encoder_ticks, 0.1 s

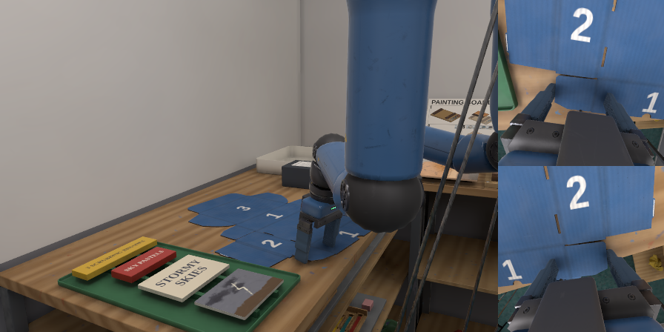R joints 18 -11 107 5 -87 -26, 392 -295 19, 18 4 -98, 14 -99 -1, 94. L joints -43 -6 101 -7 -88 46, 357 -1 17, 18 0 -98, 7 -100 1, 94. Torso joints 781. Base. Camera -187 681 394, 72 -65 -21, -68 -74 -3
2251,1922,3266,2106,1058,1755,94,1564,1985,3203,1968,1045,2573,94,781,0,0,2048

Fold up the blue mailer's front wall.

2247,1896,3312,2127,1071,1778,94,1536,1982,3232,1937,1049,2616,94,781,0,0,2048
